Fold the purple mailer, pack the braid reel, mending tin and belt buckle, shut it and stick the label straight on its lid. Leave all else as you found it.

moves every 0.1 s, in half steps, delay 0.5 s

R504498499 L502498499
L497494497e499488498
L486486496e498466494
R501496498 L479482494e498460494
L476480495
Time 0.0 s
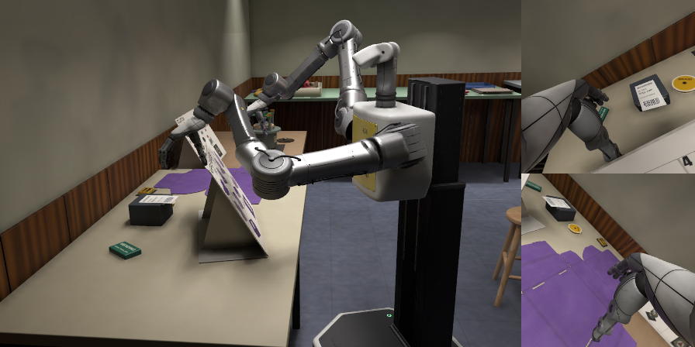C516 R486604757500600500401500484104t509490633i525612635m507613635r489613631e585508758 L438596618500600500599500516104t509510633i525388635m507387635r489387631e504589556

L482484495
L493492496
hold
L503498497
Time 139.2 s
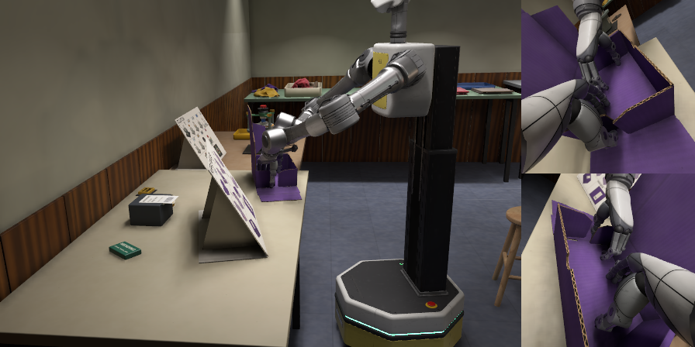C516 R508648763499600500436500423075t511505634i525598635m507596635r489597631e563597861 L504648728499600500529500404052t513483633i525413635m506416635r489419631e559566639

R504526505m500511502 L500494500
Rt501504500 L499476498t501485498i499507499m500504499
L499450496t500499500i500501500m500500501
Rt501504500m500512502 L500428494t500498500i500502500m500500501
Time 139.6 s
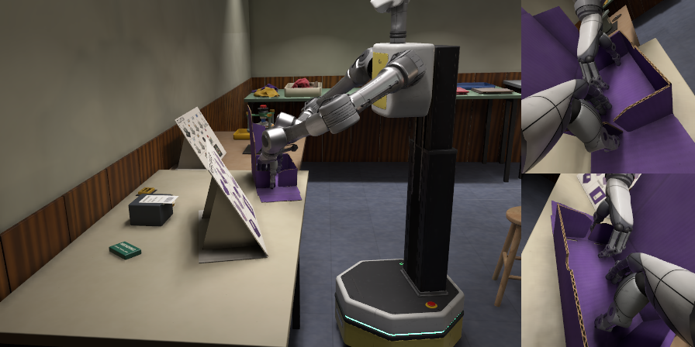C516 R508648763499600500436499423075t511504634i525596635m507595635r489597631e563597861 L504648726500600500529500404049t513483634i525416635m506419635r489419631e560565638

L502418491t499505501i500498501m500498501
Rm500512502 L502414487
Rt501504500m500512502 L505418476502498499500
Rm500513502 L518442447508492500500e542454450
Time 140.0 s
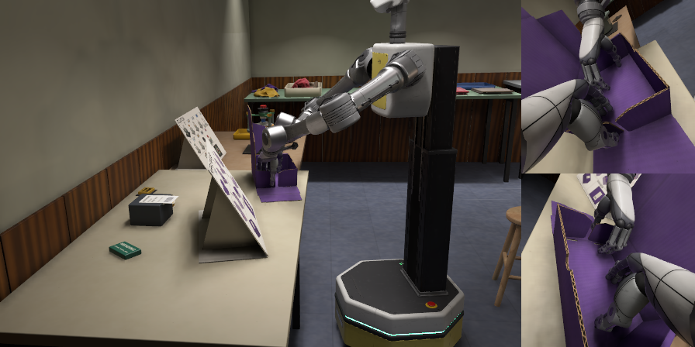C516 R508648763499600500436499423075t511504634i525597635m507595635r489597631e563597861 L504643726500600500530500404037t515474633i524421635m506421635r489419631e560562637

L528468419515484502500e573468430
L537488399520478503500e598476421
Rt501504501 L538496397521478502500
Rm499513502 L534498409518482503500
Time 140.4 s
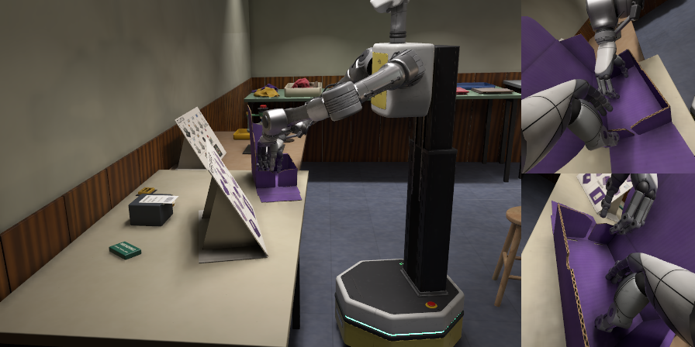C516 R508648763499600500436499423075t511505634i525597635m507596635r489597631e563597862 L505624722499600501531501405043t514479634i524419636m506419636r489419631e562552631

Rm499514502 L527500428513486502500
L515502458509490502500
hold
hold
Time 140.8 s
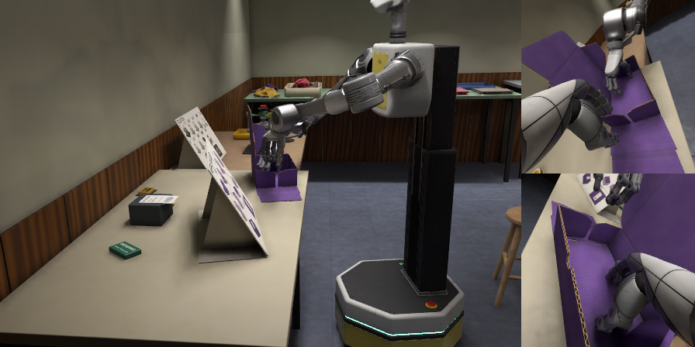C516 R508648763498600500436499423075t511505633i525597635m507596635r489597631e564597862 L511620705496599512542513410044t514479634i524419636m506419636r489419631e580545617

Rt501504501m500515502
L500500500
L500500500t500503500i500496500m500503498
Lt498512502i498486502m499518487r499510497
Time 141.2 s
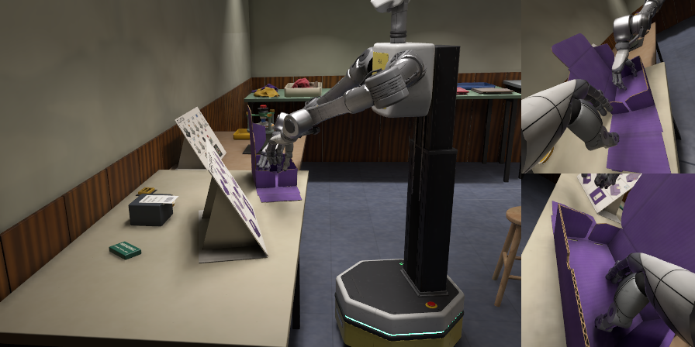C516 R508648763498600500436499423075t511505634i525597635m506596635r489597631e564597862 L515620696493598519548520415044t514479634i524419636m506419636r489419631e590543611

Lt496522501i495476500m499530469r499532477
Rm499516501 Lt496525499i493476498m500527458r500537455
Rt501504500 Lt497520497i494483497m501515463r503526450
Lm501503478r502507464
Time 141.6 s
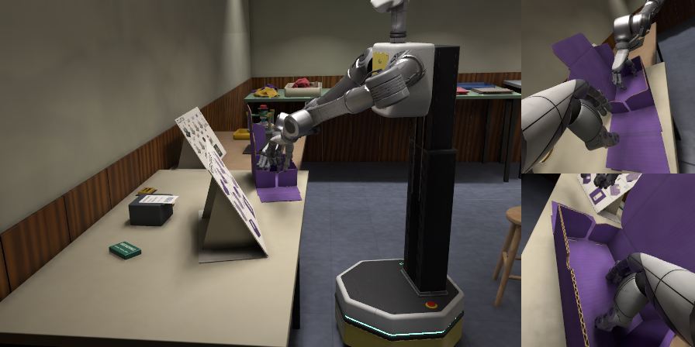C516 R508648763499600500436499423074t511505634i525597635m507596635r489597631e563597862 L515620695493598519548520415044t514479634i524419636m506420635r489419631e590542611

Rm499516501 Lm501502491r500501487
Lm500501494r500500494
Lt500498501i499504501m500501496r500499497
Rm500516501 L499512490t501494501i500508501r500499497
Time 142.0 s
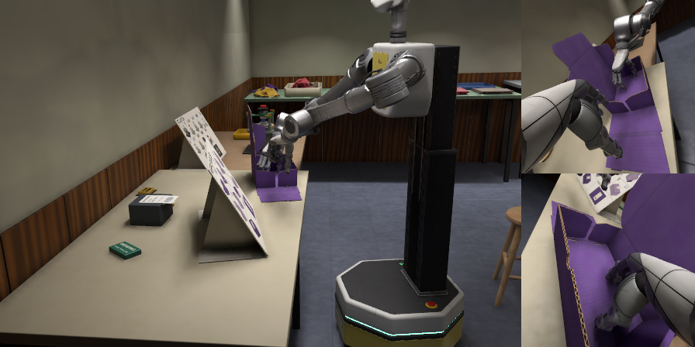C516 R508648763499600500436499423075t511505634i525597635m506596635r489597631e563597862 L515620695493598519548520415068t509505634i518391635m506452593r489457589e590542611

L499528475t502491501i500510501
L501542462t501490500i500510500
Rm500516501 L500546456i500510499
L500548458i500511496
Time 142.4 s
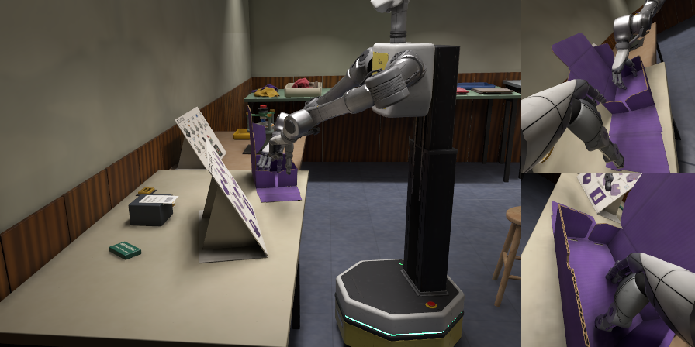C516 R508648763498600500436499423075t511505634i525597635m506596635r489597631e564597862 L515620695493598519548520415073t509510633i516389635m506453581r489457573e590542611

L500546465t501498498i500511492
L501542475t501495500i500510490
L501536483t502491497i500509492
L500530492t502490493i500509495
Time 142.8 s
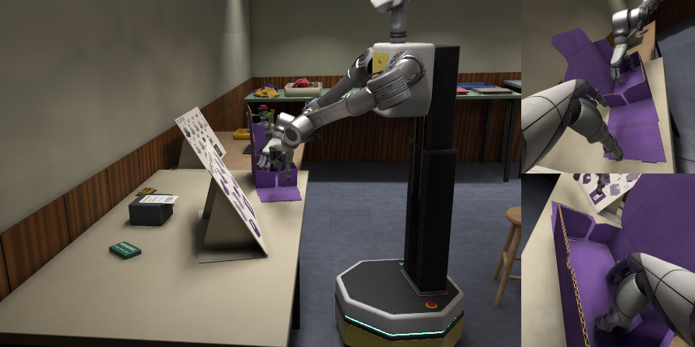C516 R508648763498600500436499423075t511505634i525597635m507597635r489597631e564597862 L515628689493598519548520415054t510498635i516403635m506453580r489457572e591544610

L499530498t503489490i500504499e493510504
L501530504t502490491i500503500e491510505
L500530506t502490495i500502500
L502530506t500498502i501505499m500500499r500500499
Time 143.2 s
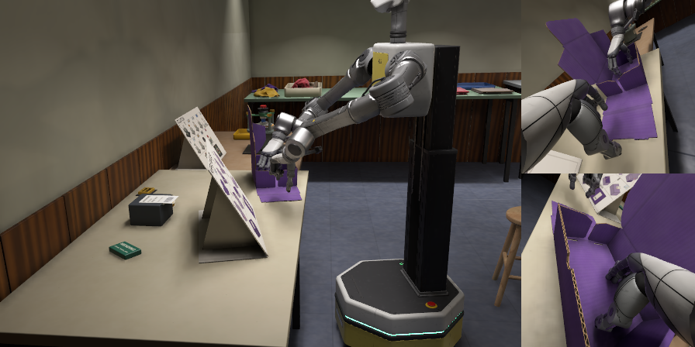C516 R508648763498600500436499423075t511505634i525597635m507597635r489597631e564597862 L516636683493598519548520415042t511493633i516417625m506453580r489457572e593549610

L500528506t499505503i500501500m501500500r500500499
L500522506t500503499m501500500r499500500
Lt501498497m500500501r500500501
L500502500m499500500
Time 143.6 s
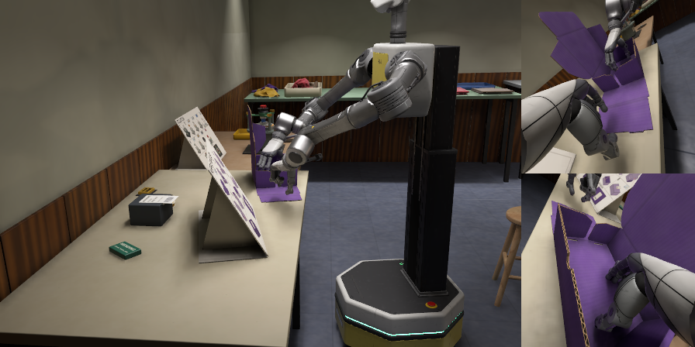C516 R508648763498600500436499423075t511505634i525597635m507597635r489597631e563597862 L516642683493598519548520415026t515480623i517422624m506453580r489457572e591552611

Rm499515501 Lt501496499
Li500502499
Lt501491498i502509497m500500498r500500498
Lt500498500i500499500m501500500r500500499
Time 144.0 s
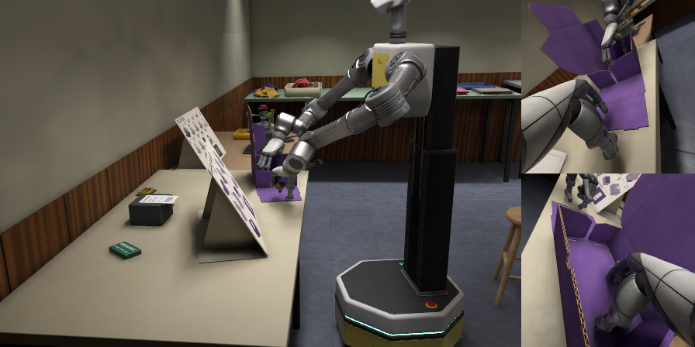C516 R508648763498600500436499423075t511505634i525597635m507597635r489597631e563597862 L516647684493598519548520415027t514481623i517424624m507453580r489457571e590555612

Lt500499500m500500501
Rm500514501 Lm500500501r500500501
Li500499500
hold
hold
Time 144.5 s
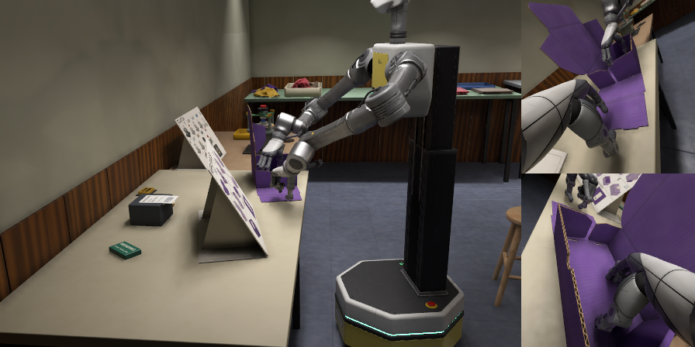C516 R508648763498600500436499423075t511505634i525597635m506597635r489597631e563597862 L516647684493598519548520415016t516473621i518428622m507453579r489457570e591555612

L499510502
L497518505
L496524507
L496522507
L497514509
L495506510
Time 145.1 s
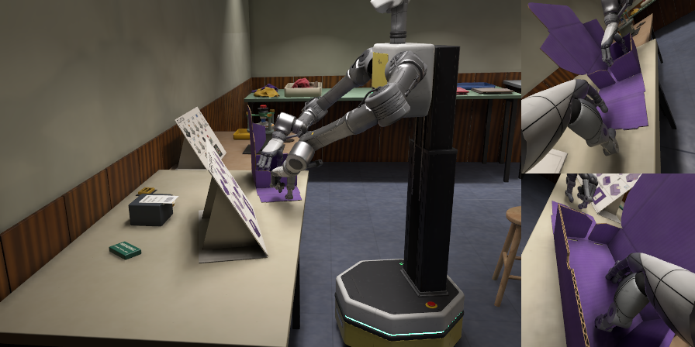C516 R508648763498600500436499423075t511505634i525597635m506597635r489597631e563597862 L516647684493598519548520415021t515475622i517424623m507453580r489457571e590555612

Rm500513501 L493504512500502500500t500500501
L490504509
L490504509
L490504507
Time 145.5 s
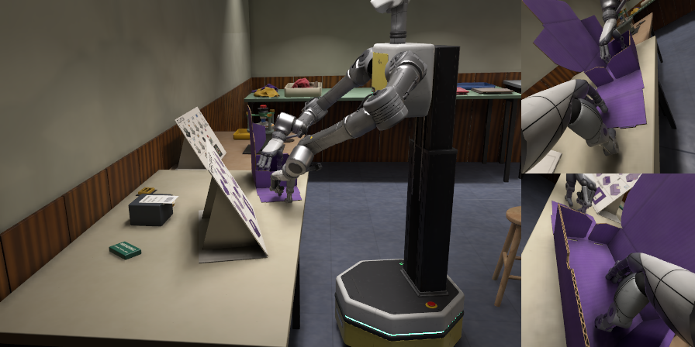C516 R508648763498600500436499423075t511505634i525597635m506597635r489597631e563597862 L515651685493598519548520415021t516475621i517424623m507453580r489457571e589558614

Lt500499501
hold
Lt500497501
hold
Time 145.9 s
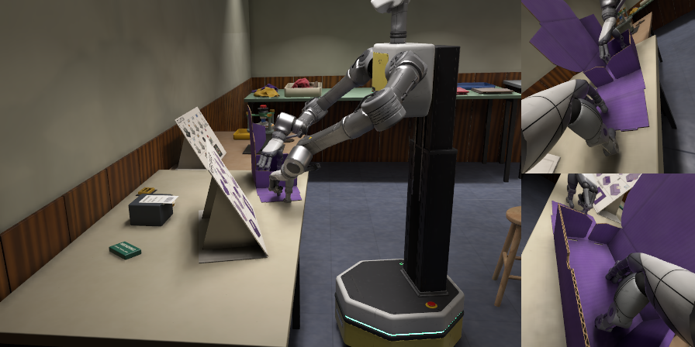C516 R508648763498600500436499423075t511505634i525597635m506597635r489597631e563597862 L514651687494598518548519414021t515476622i517424623m507453580r489457571e588559615

Rm500512502
Lt501496501
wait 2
L497502503t501495501
L497498503
L499494502t501495501
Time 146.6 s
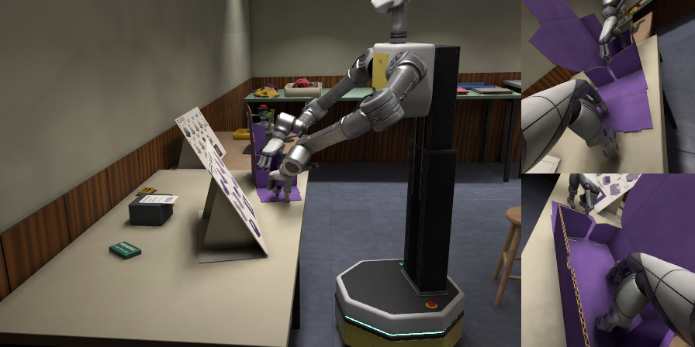C516 R508648763498600500436499423075t511505634i525597635m506597635r489597631e563597862 L513651687494598518548519414022t515477622i517424623m507453580r489457571e587559615

L499492502t501495501
L499490502
L499490504t501495499
L499492504
Lt501495498
Lt501495498
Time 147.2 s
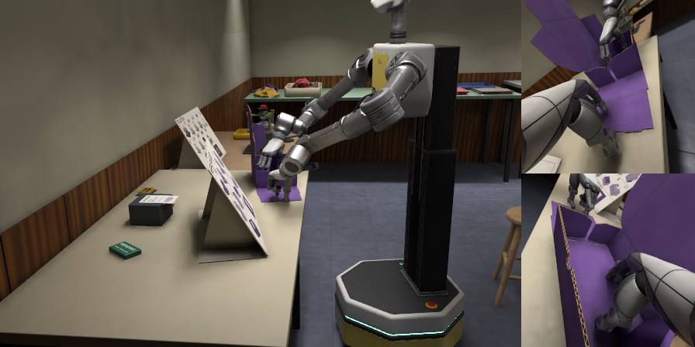C516 R508648763498600500436499423076t511505634i525597635m506597635r489597631e563597862 L513650687494598518548519414022t515476624i517424623m507453580r489457571e587559615

Lt501495498
L499498504t501495498
L499492504
L497484505t501495498
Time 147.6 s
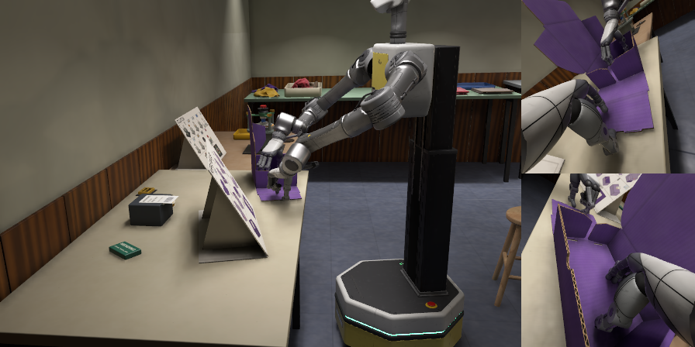C516 R508648763498600500436499423076t511505634i525597635m506597635r489597631e563597862 L513649687493598518548519414021t515476624i517424623m507453580r489457571e588558614

L498476507
L498474507
L498472509
Rm500512501 L499472511e492478500
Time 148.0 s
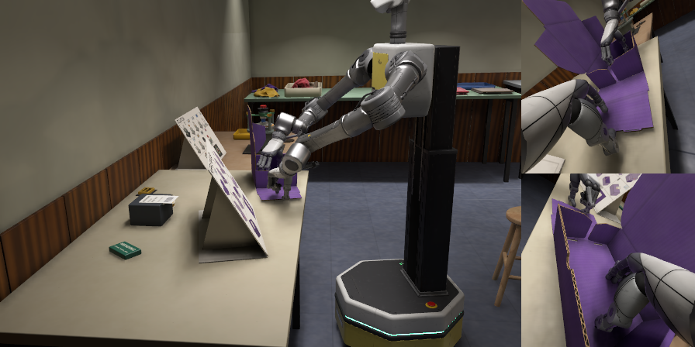C516 R508648763498600500436499423076t511505634i525597635m506597635r489597631e564597862 L513648687493598519548519414021t515475622i517424623m507453580r489457571e588557614

L498470513
Rt501505500 L496464516
L497460520
L497458524
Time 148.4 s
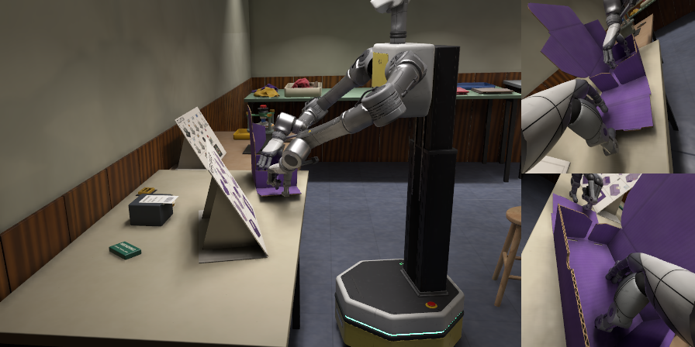C516 R508648763498600500436499423076t511505634i525597635m506597635r489597631e563597862 L513643687493598519548519414020t516475622i517424623m507453580r489457571e588554613

Rt501506501 L498456528t500501500
L497452532t499504501
L496452537
L495452541
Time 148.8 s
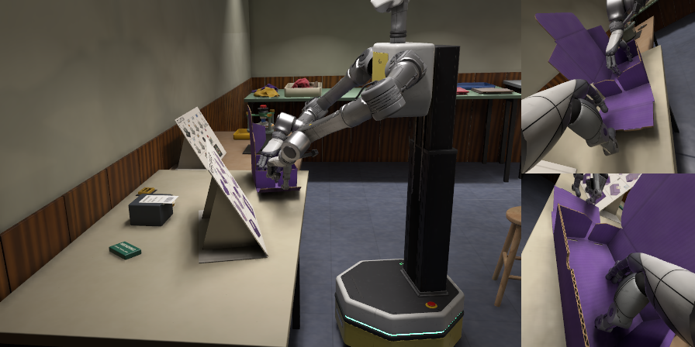C516 R508648763498600500436499423076t511505633i525597635m506597635r489597631e564597862 L512635690493598519548520414017t516472621i517424623m507453580r489457571e587550613

L495456547
Rt501505501 L496460549
L496466549
L496470543
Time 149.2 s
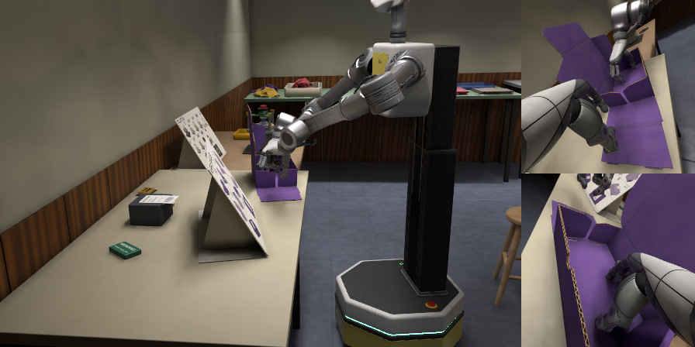C516 R508648763499600500436499423075t511505634i525597635m506597635r489597631e563597862 L512627696493598518548519414020t516474622i517424623m507453580r489457571e586546613

L498480528
L498494509
Rt501505500m500511502 L501514483
L503530462
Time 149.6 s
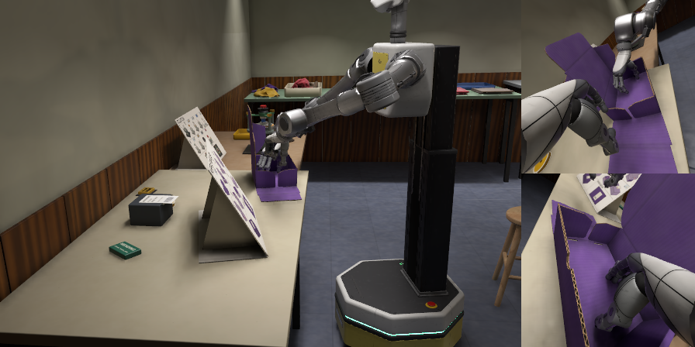C516 R508648763499600500436499423075t511505634i525597635m506597635r489597631e563597862 L511619705493598518548519414020t516475622i517424623m507453580r489457571e583546615

L504540449
Rt501505500 L504544444
Rm500510502 L504548449e509496495
L503550453e509502495
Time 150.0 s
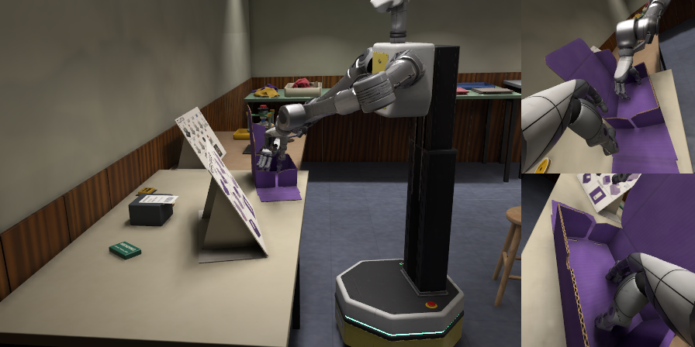C516 R508648763499600500436499423075t511505634i525597635m506597635r489597631e563597861 L511618706493598519548519414020t516475622i517424623m507453580r489457571e582546615

Rt501505500 L503544455
L505536453
L507522446
Rt501505501 L510510436
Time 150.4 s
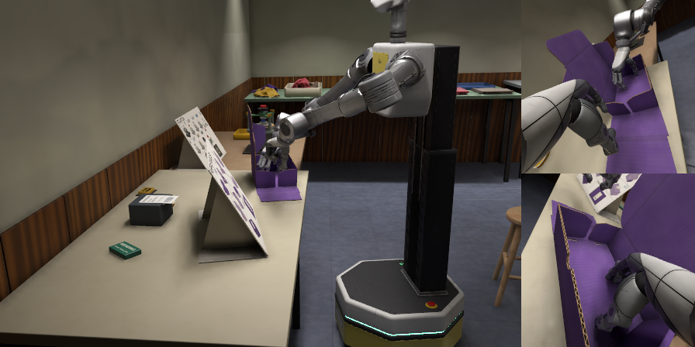C516 R508648763498600500436499423075t511505634i525597635m506597635r489597631e564597862 L512627696493598519547520414020t516475622i517424623m507453580r489457571e586545613

L524506424506504505500
L535508415511508509500
L539510420514510511500
L531508437511508509500
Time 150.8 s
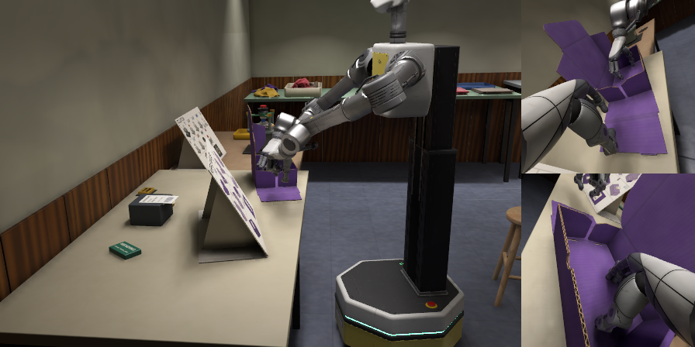C516 R508648763498600500436499423076t511505633i525597635m506597635r489597631e564597862 L513633685493598519548520414020t516475622i517424623m507453580r489457571e589547612

L517504466
L505502488502502501500
hold
hold
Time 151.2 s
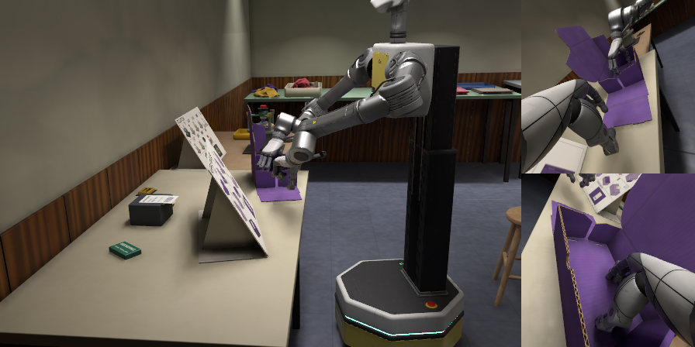C516 R508648763498600500436499423075t511505634i525597635m506597635r489597631e563597862 L519635671488596525543528414020t516475622i517424623m507453580r489457571e603550607

Li500499500
Rm501510502 Lt499503503i500495504m500500504r500500501
Rt501506501 Lt497512510i501484511m499497522r500502514
Lt495525512i504473512m498474545r498487543
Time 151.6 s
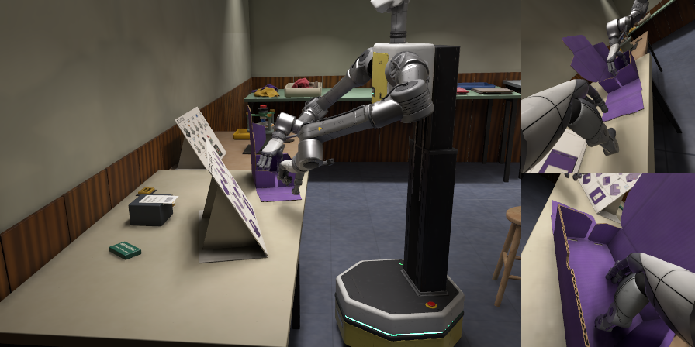C516 R508648763498600500436499423075t511505634i525597635m506597635r489597631e563597862 L521635666486595528540532414020t516475622i517424623m507453580r489457571e607552606

Rt501506500 Lt495529508i504474507m500449548r497454557
Lt496523502i506482501m501439532r498437545
Lr500448518
Lt499505499i503496499m501479501r502469501
Lr502486498
